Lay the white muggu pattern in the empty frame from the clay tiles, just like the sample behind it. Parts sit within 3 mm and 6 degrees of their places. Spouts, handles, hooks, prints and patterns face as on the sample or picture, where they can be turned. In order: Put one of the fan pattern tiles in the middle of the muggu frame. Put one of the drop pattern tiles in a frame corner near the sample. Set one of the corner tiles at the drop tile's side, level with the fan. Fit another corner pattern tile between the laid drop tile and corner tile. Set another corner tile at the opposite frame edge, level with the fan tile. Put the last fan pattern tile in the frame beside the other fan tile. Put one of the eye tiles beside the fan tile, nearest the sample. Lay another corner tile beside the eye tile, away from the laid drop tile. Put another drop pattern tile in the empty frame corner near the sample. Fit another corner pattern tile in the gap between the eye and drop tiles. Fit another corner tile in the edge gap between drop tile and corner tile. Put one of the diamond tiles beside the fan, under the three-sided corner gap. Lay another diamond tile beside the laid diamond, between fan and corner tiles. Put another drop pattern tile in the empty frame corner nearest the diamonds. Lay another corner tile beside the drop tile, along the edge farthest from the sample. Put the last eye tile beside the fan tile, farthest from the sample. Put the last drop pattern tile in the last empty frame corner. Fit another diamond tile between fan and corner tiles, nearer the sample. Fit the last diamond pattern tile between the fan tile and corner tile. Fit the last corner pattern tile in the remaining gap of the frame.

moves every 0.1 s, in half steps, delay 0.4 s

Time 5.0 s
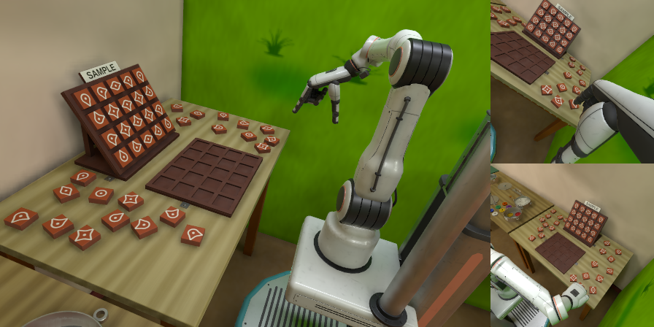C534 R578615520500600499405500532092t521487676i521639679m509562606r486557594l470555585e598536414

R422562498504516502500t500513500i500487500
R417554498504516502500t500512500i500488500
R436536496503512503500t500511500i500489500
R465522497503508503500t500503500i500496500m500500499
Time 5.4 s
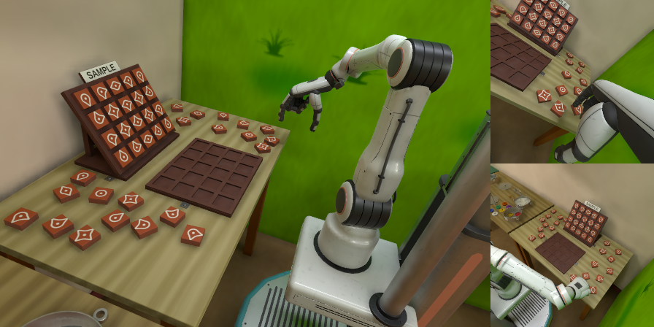C534 R564627520500600499409500541070t522504676i521629678m509562606r486557594l470555585e596536412

R486508499t500514499i501485499m500500496r500500497l500501498
Rt500501500i500498500m500499500r499500500l501500500
Rt500507499i500492499m500499500
R501498499501500501500t500496500i500505500m500500502r500500502
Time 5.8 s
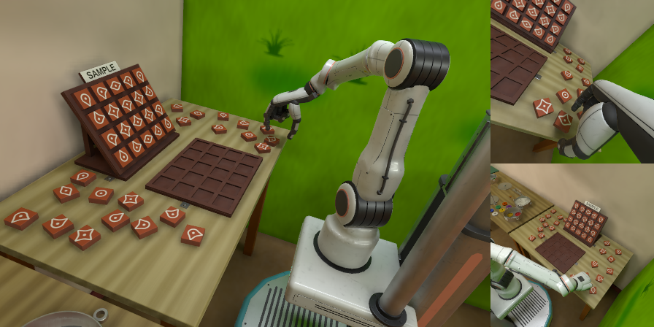C534 R549637520499600500413500550047t522519677i521613678m509562606r486557594l470555585e595536412

Ri500504500
hold
hold
hold
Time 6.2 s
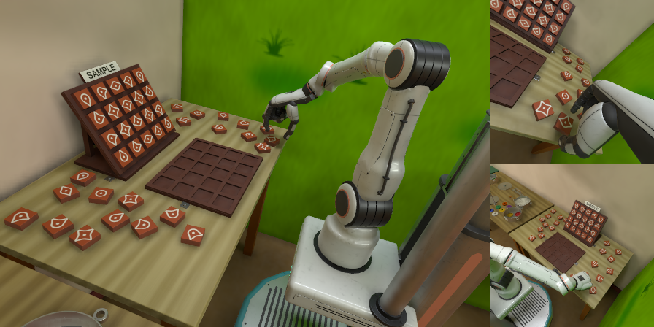C534 R548637520498600501414498550037t522525676i522606678m509561605r485557593l470555584e595536412

R491514505500498497500t500501500i500499500
R483528511
R486534508
R494528503
R499516499
